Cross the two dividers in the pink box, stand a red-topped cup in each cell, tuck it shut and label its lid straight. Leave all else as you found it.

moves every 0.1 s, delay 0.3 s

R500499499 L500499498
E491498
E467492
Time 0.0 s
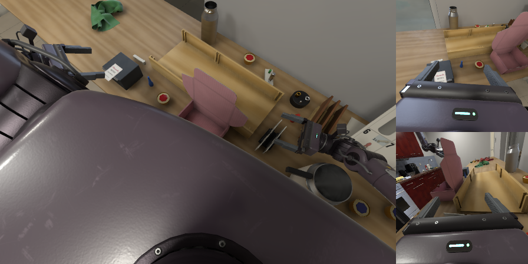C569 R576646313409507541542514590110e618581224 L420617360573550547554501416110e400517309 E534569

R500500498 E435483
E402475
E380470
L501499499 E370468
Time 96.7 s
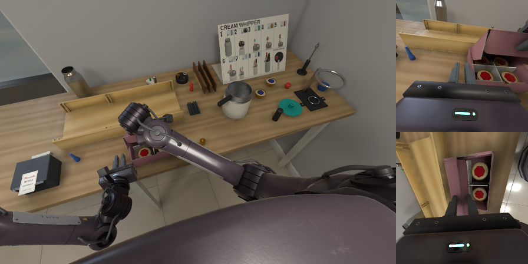C556 R454640347485590540530543415021e542615288 L425655327470533589594495534012e393582257 E482556

R504516492516500506500 L459494473508493475500e486481444
R504517493515500506500 L459494473508493474500e491479453
R504516494514499505500e505480526 L459494474509493474503
R503514496512500504500 L459494474509493474500
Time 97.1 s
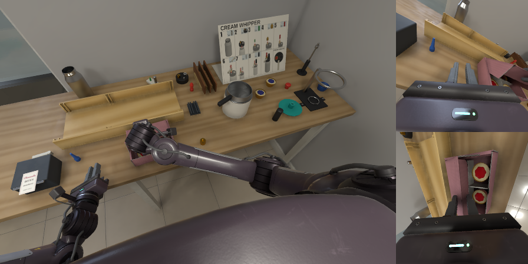C555 R455645345479580557528560425021e554613296 L406653316473532591582459539016e380576230 E482556

R503510496504500502508 L460494473508493474500
R503505495492500497500 L460494473508493474500
R503504493485500494522 L460493473508493475503
R504503491483499494500 L460493473508493476500
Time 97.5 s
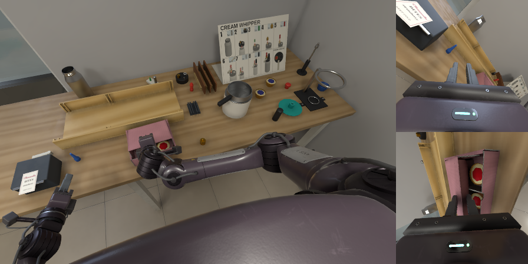C555 R456652342473564572522577440022e557604308 L387650304476531592555426539019e377566212 E482556

R505503491484499494530 L463494475508494478500
R504501494486500495500 L469495480506495481500
R503504496488500496500 L475496485504496486500
R503509496489500496500 L483497489504497490500
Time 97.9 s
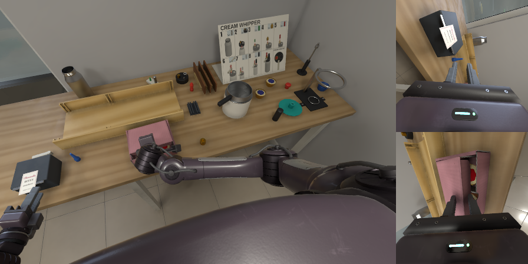C555 R457654340477577560527564428036e559612297 L369648292477528593518407533022e378558203 E482556

R503513496490500496500 L490497492503498494500
R503514496492500497500 L497498496501499497500
R502513497495501498500
R502511498
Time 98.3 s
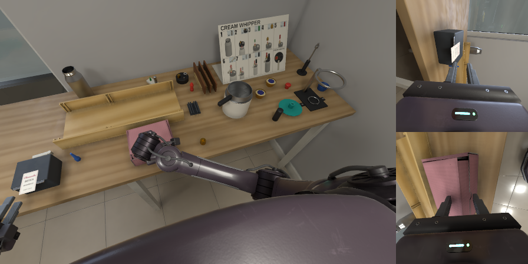C555 R458657338483589543531546417052e553618286 L357646285478526594495403525022e378557202 E482556

R501506499499500500500
R501502499
hold
hold
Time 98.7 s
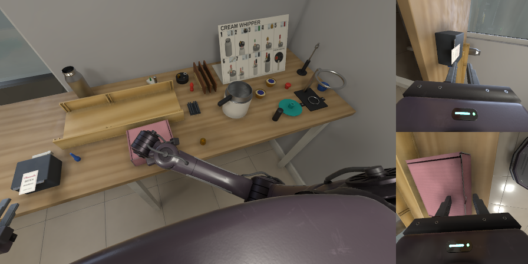C555 R459663337487592536532538413052e550619282 L356646284478526594492403525022e378556201 E482556

R501489501500500500497 L500509505
R502479504500500500495 L498518511
R502473519497500499500 L497522514
R502473533495500498495 L497520514500499501497
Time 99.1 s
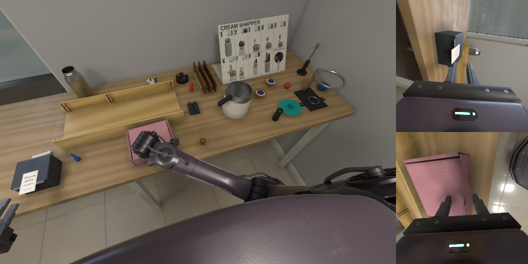C555 R459663337487593535532537413052e549619282 L356647284478526594492403525022e378556201 E482556

R495479538495500499500 L498513515500499501497e501515516
R487486537497501499495 L497506515e500508514
R483490530 L497501514
R483493523499500500495 L498499512
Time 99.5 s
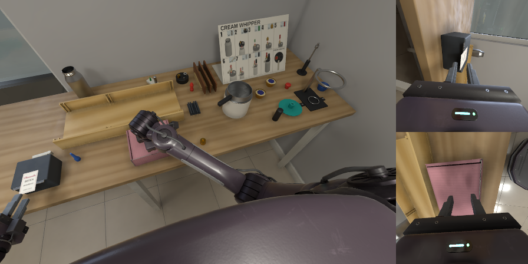C555 R459652347488595531533533411042e543618283 L355656290477526594492403524022e378566209 E482556

R487496516 L500498506
R492497511500500500495
R497498505
R500498501501500501495
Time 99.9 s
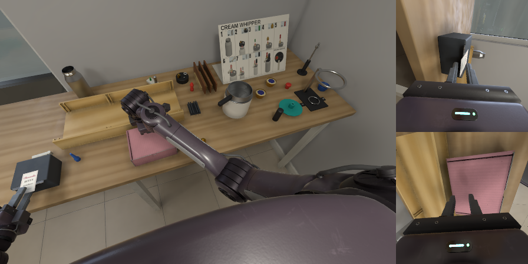C555 R451649359490596527533529410032e530610290 L353657296477526594492403524019e378568212 E482556

hold
R502500499500500500495 L501499500500500500495
hold
R501499499500500500495
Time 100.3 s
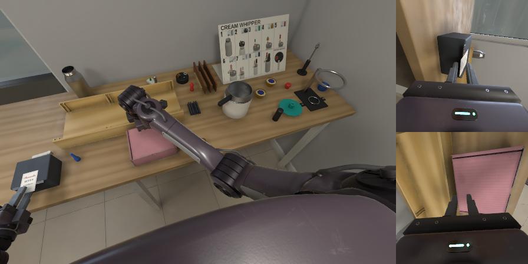C555 R449648362490596528533530410022e527608292 L353657296477526594492403524019e378568213 E482556

hold
R501499499500500500497 L502499499500500500495
hold
R502499499500500500497 L501499499500500500497
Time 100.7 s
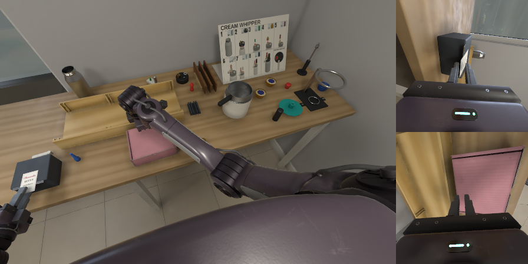C555 R449648362490596528533529410012e527608292 L353657296477526594492403525014e378568213 E482556

L501498499
L501499499500500500497
hold
hold
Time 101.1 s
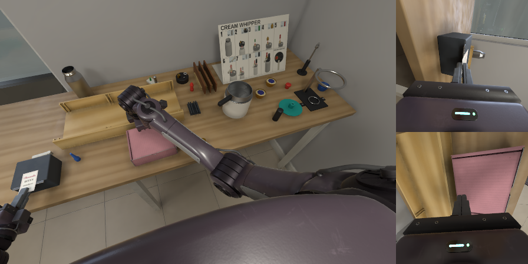C555 R449648362490596527533529410000e527608292 L353657296477526594492403524002e378568213 E482556

hold
hold
hold
R501499500
R500499500
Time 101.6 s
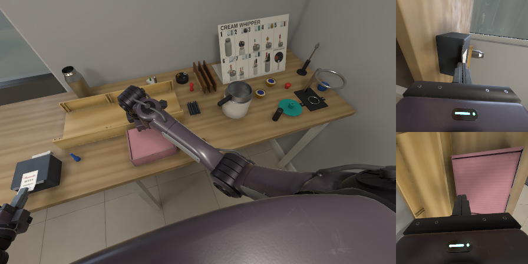C555 R449648362490596527533529410000e527608292 L353656297477525594492403523000e378568213 E482556

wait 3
L502496497
L504489495
L511478493
L520472494
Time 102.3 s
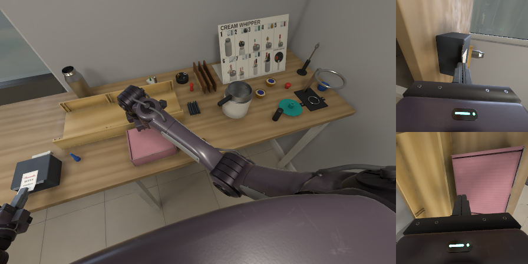C555 R449648362490596527533529410000e526607293 L353656297477524594492403523000e378568213 E482556

L535474503
L549480514499500500500
L554483519
L555484519
